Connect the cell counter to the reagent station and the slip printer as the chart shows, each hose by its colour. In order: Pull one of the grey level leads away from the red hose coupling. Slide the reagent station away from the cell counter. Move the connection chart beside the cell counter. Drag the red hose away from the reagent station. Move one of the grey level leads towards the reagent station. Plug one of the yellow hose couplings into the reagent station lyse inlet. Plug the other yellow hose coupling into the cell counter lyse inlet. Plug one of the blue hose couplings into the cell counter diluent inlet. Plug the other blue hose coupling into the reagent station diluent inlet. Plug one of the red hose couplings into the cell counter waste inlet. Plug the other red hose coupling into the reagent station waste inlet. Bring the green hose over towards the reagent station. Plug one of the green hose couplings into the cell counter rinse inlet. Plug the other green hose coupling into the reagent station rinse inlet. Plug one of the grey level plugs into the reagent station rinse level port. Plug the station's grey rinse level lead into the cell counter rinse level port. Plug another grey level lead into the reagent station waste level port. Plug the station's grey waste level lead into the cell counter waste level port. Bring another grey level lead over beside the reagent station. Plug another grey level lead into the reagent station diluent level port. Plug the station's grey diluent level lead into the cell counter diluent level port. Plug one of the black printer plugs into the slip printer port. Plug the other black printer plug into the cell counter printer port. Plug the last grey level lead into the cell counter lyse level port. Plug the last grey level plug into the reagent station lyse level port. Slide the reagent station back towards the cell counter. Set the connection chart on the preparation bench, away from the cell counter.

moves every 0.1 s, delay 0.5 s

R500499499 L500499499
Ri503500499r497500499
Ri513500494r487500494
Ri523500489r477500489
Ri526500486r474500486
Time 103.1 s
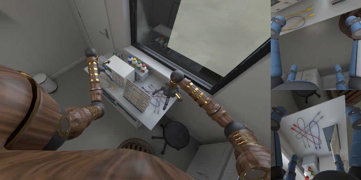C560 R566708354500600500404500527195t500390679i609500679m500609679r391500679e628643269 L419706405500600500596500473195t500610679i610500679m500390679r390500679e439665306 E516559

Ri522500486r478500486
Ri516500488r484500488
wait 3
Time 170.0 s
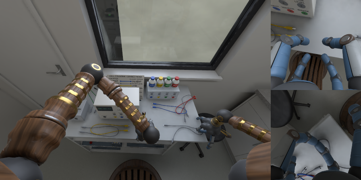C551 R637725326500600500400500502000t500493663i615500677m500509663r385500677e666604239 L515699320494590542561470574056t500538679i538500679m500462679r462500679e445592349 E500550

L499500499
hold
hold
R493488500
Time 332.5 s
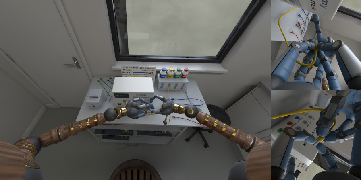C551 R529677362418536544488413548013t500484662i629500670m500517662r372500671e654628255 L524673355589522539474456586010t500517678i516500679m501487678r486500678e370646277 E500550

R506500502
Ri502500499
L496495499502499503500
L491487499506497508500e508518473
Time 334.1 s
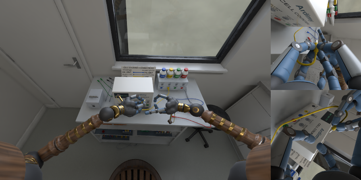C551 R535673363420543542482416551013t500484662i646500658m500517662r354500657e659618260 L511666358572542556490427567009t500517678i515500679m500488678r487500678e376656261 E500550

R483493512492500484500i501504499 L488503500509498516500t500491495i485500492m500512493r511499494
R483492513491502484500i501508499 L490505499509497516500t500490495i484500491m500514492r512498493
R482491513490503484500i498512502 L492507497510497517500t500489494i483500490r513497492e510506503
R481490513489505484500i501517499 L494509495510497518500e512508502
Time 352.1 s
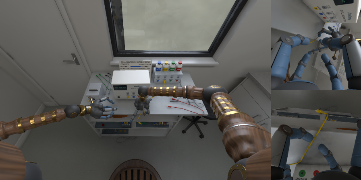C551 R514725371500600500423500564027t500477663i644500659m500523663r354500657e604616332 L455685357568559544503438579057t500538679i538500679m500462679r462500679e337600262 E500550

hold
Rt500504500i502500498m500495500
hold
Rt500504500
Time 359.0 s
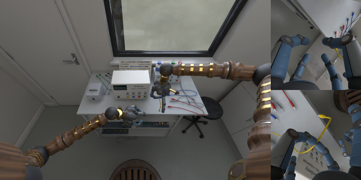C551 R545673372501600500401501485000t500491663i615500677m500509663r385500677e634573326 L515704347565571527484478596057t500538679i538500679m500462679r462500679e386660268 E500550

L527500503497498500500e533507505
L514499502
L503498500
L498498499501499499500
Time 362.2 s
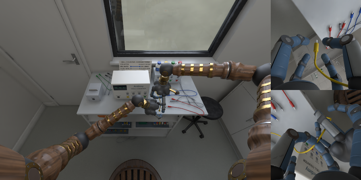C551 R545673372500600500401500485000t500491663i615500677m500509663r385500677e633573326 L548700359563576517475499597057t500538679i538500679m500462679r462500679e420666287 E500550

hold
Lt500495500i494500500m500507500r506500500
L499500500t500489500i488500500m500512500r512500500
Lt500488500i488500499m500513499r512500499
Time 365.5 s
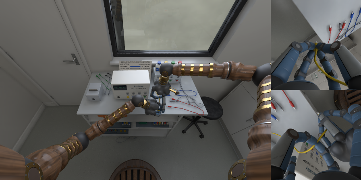C551 R545673372500600500401500485000t500491663i615500677m500509663r385500677e633573326 L548700359563576517475499597009t500515679i515500679m500486679r486500679e420666287 E500550

hold
Lt500494496i490500494m500510494r508500495
Lt500503498i501500497m500499497r498500498
Lt500513499i513500499m500486499r486500499
Lt500516500i516500500m500482500r482500501
Lt500515501i516500502m500482502r482500502
Lt500507500i509500501m500490501r490500501
Lt500502500m500497500r497500500
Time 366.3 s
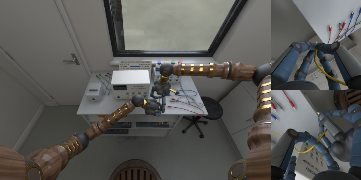C551 R545673372500600500401500485000t500491663i615500677m500509663r385500677e633573326 L548700359563576517475499597009t500515679i515500679m500486679r486500679e420666287 E500550

hold
hold
hold
L499501501t500495500i495500500m500504500r504500500
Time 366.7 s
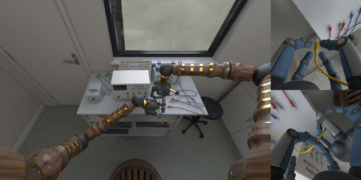C551 R545673372500600500401500485000t500491663i615500677m500509663r385500677e633573326 L548700359563576517475499597042t500531679i530500679m500469679r469500679e420666287 E500550

L500502503
L500501502t500495500m500504500r504500500
L499500500t500496500i496500500m500505500r505500500
Lt500499499i497500499m500502499r502500499
Lt500495498i492500497m500507497r507500497
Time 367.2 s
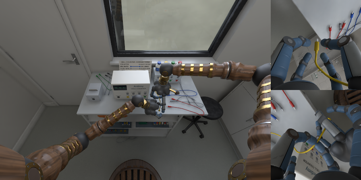C551 R545673372500600500401500485000t500491663i615500677m500509663r385500677e633573326 L548700359563576517475499597044t500532679i532500679m500468679r468500679e420666288 E500550

Lt500499500i499500500m500501500r501500500
Lt500497499i495500498m500505498r505500498
Lt500495497i492500496m500508496r509500496
Lt500499501i500500501m500500501r500500501
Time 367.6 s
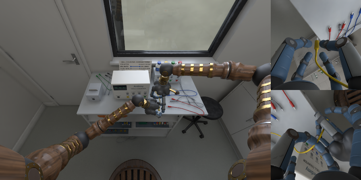C551 R545673372500600500401500485000t500491663i615500677m500509663r385500677e633573326 L549701360563576517475499597033t500526679i527500679m500473679r473500679e420666288 E500550

Lt500499502i500500503m500499503r500500503
Lm500498504
Lt500497500i498500501m500502501r502500501
Lt500495500i495500500m500505500r505500500
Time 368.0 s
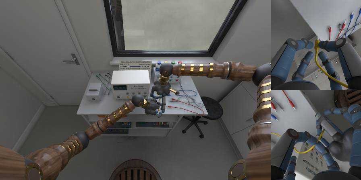C551 R545673372500600500401500485000t500491663i615500677m500509663r385500677e633573326 L549701360563576517475499597026t500523678i522500677m500477677r477500677e420666288 E500550

Li494500500m500505500r506500500
Lt500496500m500505500r505500500
Lt500495500i494500500m500505500r506500500
Lt500495500i494500500m500505500r506500500
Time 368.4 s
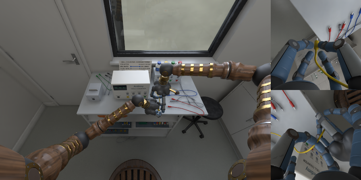C551 R545673372500600500401500485000t500491663i615500677m500509663r385500677e633573326 L549701360563576517475499597024t500521679i521500679m500478679r478500679e420666288 E500550

Lt500499500i498500499m500501499r502500499
Lt500494497i490500495m500509496r509500495
Lt500490494i484500491m500515492r515500491
Lt500487494i481500490m500518491r519500490
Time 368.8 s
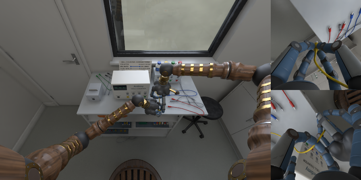C551 R545673372500600500401500485000t500491663i615500677m500509663r385500677e633573326 L549701360563576517475499597013t500516679i516500679m500483679r483500679e420666288 E500550

Lt500488494
hold
Lm500517490
hold
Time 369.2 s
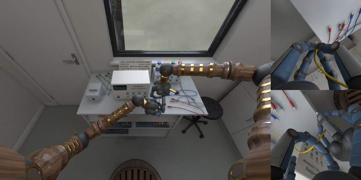C551 R545673372500600500401500485000t500491663i615500677m500509663r385500677e633573326 L549701360563576517475499597010t500514679i514500680m500485679r485500680e420666288 E500550

hold
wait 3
Rt500508494i503500499m500487490r497500499
Rt500499497i514500492m500498495r485500493
Rt500489499i521500487m500510499r481500490
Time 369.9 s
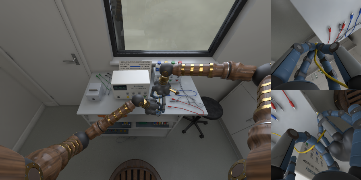C551 R545673372500600500401500485000t500491663i615500677m500509663r385500677e633573326 L549701360563576517475499597008t500514679i513499680m500486679r486500680e420666288 E500550

Rt500486500i525500484m500515500r478500486
Rt500486502i519500487m500515502r484500489
Rt500494501i511500491m500509502r487500490
Rm500503501
Rt500501500i503500497r497500497
Rr498500498
Ri505500496r497500497
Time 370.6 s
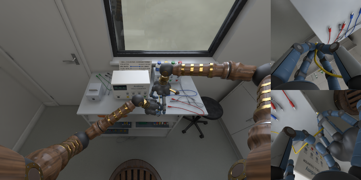C551 R545673372500600500401500485020t500479662i639500663m500519661r364500666e633573326 L549701360563576517475499597008t500514679i513499680m500486679r486500680e420666288 E500550

Ri505500496
Ri503500497
R499492499
R499478499
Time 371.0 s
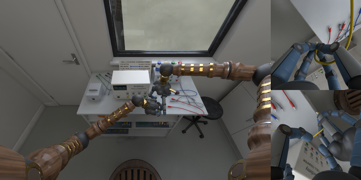C551 R545673372500600500401500485029t500476663i642500661m500524663r357500660e633573326 L549701360563576517475499597008t500514679i513499680m500486679r486500680e420666288 E500550

R502467498501501501500i503500497
R508462496501503503500e515481488
R514467495502506506500e524488478
R516478494503510510500e530499469
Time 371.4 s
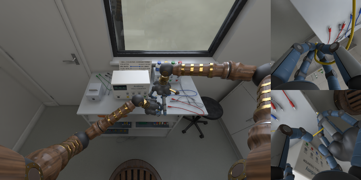C551 R545673372500600500401500485028t500476663i645500659m500524663r357500660e634573326 L549701360563576517475499597008t500514679i513499680m500486679r486500680e420666288 E500550

R516488494503512512500e533511463
R516492495503513513500e532517460
R515494495502513514500e529519459
R514495494501512514500e525523459
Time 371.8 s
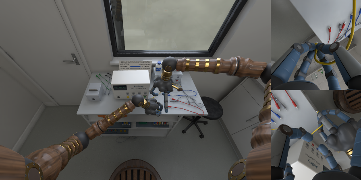C551 R548659372497600501401497488028t500476663i643500660m500524663r357500660e641565320 L549701360563575517475499597008t500514679i513499680m500486679r486500680e420666288 E500550

R514496494501512514500e522526458
R514496495501512514500e519526458
R513497495500512514500e516526459
R513498495499512515500e512527460
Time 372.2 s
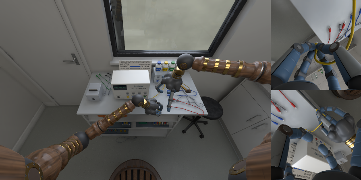C551 R554654370480598508402479506028t500476663i644500660m500524663r357500660e654570303 L548700360563576517475499597008t500514679i513499680m500486679r486500680e420666288 E500550

R513499495499512515500
R513500495499511515500
R512501494498510515500
R512502494497510515500
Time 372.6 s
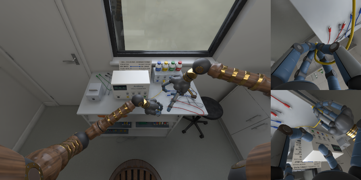C551 R560652369462591515412459523028t500476663i644500660m500524663r357500660e663581284 L548701360563575517475499597008t500514679i513499680m500486679r486500680e420666288 E500550

R512503495496510515500
R511505495496509516500
R510507495496509516500e492532471 L499496500
R510508495496509516500e490531473 L498491501501499500500
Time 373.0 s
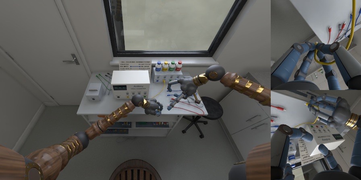C551 R566652367445581521429441538028t500476663i644500660m500524663r357500660e666594266 L548701360563575517475499597008t500514679i513499680m500486679r486500680e420666288 E500550

R509509495496508516500 L497486502502498501500
R507511495495507516500 L497482503502497501500
R505513496494506516500 L498481503502496501500
R504514497494506516500 L498481503503495501500
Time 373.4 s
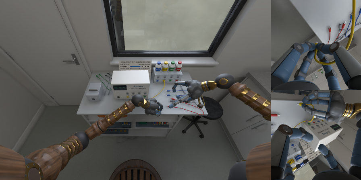C551 R571653366431567526451430551028t500476663i644500660m500524663r357500660e664608251 L548701361563576517475499597008t500514679i513499680m500486679r486500680e420665289 E500550

R503515497494506516500 L497481504503495501500
R502516496494505516500e480528490 L497480504503495500500
R501517496493504517500e480526494 L497480504503495500500
R500518497493504517500 L497481503503495501500
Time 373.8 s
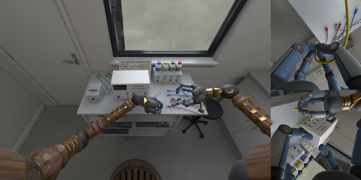C551 R575657364419551530476425562028t500476663i644500660m500524663r357500660e657623241 L547694362562576521472496596008t500514679i513499680m500486679r486500680e420665291 E500550

R497521498493503515500 L498481503503496501500
R493525500494502513500 L498481503503496500500
R487527503496502509500e481520508 L497483504503497500500
R479526506498501504500e485515512 L497486502502498500500
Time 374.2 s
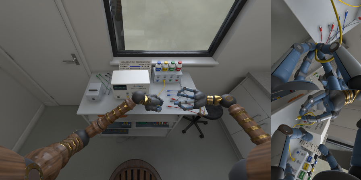C551 R576664363411532533500428570028t500476663i644500660m500524663r357500660e648636236 L547686365559575529465492593008t500514679i513499680m500486679r486500680e420664292 E500550

R481519506 L498491501
R489508502 L499495500
L499498499
L499499498501499500500
